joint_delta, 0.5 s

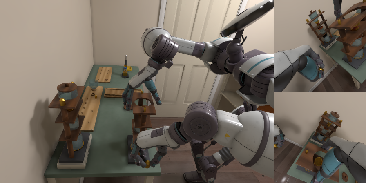R joints 129 7 -84 97 75 -94 95, 647 240 281, -22 9 -97, 97 -6 -22, 116, tips 21 -11 153, 34 126 155, 9 126 155. L joints 106 89 -71 116 81 -57 15, 645 470 196, 0 1 -100, -97 25 0, 9, tips 21 -41 153, 34 -69 155, 9 -71 154. Torso joints 382. Base. Camera 745 845 679, -10 -87 -49, -99 7 8

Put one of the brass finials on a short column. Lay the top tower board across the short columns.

R504500505498505496497499t500500500i500500500m500501500 L503497504504499493506491t500491498i499504499m499504498 B500500500
